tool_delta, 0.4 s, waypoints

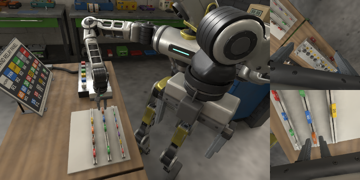R -133 597 587, 0 100 0, -97 0 -26, 22. L 124 266 198, 0 100 0, 75 0 -66, 110. Base. Camera 634, 5 62 78, 100 -8 0

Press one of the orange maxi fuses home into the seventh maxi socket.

R500498520500500499500 L500500500 B500500500
